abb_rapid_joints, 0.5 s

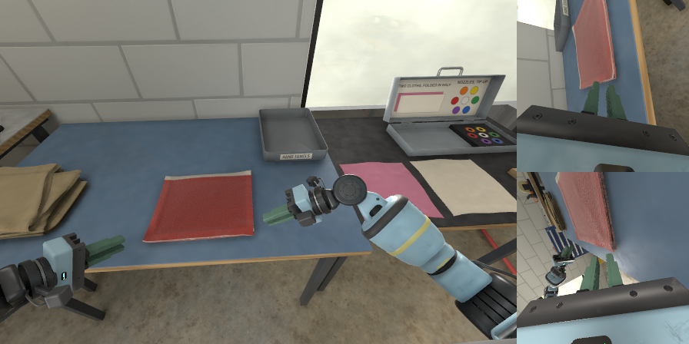R joints 58 33 -42 99 92 -63 -145, 482 -57 862, 2 86 -52, -1 -52 -86, 14. L joints 6 85 -16 126 -138 7 -67, 436 311 867, 67 -54 -51, -41 31 -86, 14. Torso joints 425. Base. Head -4 45. Camera 185 -6 1337, 71 -5 -71, -7 -100 0
T_ROB_R: MoveAbsJ [57.6,33.3,-42.3,99.1,91.8,-62.8,-145.0], vmax, fine, tool0;
T_ROB_R: g_MoveTo 13.6;
T_ROB_L: MoveAbsJ [5.6,84.9,-16.1,125.7,-137.8,6.6,-66.7], vmax, fine, tool0;
T_ROB_L: g_MoveTo 13.8;
Set_torso [425.4];
Set_base [0.0,0.0,0.0];
Set_head [-4.0,45.0];

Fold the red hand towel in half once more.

T_ROB_R: MoveAbsJ [58.5,33.1,-43.7,101.1,87.0,-61.4,-136.6], vmax, fine, tool0;
T_ROB_L: MoveAbsJ [33.5,83.7,-40.4,124.4,-123.0,12.3,-81.2], vmax, fine, tool0;
Set_base [-0.2,0.0,0.0];
